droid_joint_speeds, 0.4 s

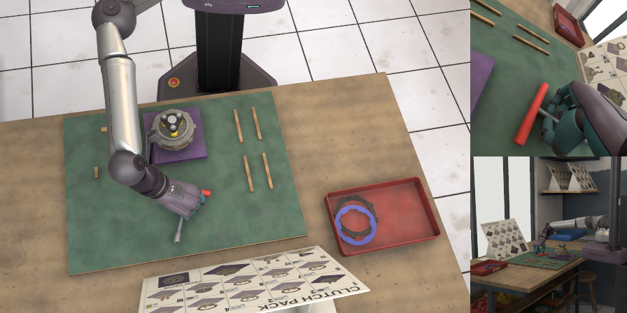R joints 44 94 81 52 -51 71 -81, 663 -77 828, 0 0 -100, 18 98 0, 0, tips 18 35 106, 19 54 108, 6 43 67, -10 40 59, -21 40 53. Torso joints 706. Base. Camera 1056 -9 1949, -42 4 -90, 0 100 4

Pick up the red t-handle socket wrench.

[0.01, -0.02, 0.00, 0.02, 0.01, 0.01, 0.01, 1.00, 0.000, 0.000, 0.000, 0.000, 0.000, 0.000, 0.000, 0.003, -0.005, -0.002, 0.002, -0.002, 0.000, 0.001, -0.002, 0.000, 0.000, 0.000, 0.000]
